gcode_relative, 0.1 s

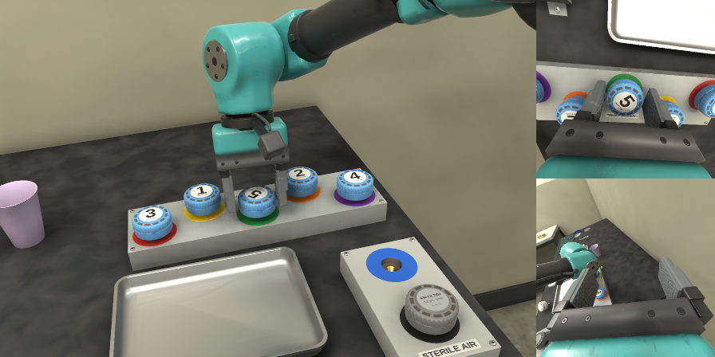R 522 -342 307, 99 -5 -15, -6 -99 -8, 94. L 721 -103 59, -6 25 -97, 97 24 0, 59. Camera 624 459 442, 12 -84 -53, -99 -10 -6

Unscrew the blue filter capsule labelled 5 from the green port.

T2 G91 G1 X0.3 Y0.0 Z0.2 A0.3 B0.0 C-12.4 S58.6
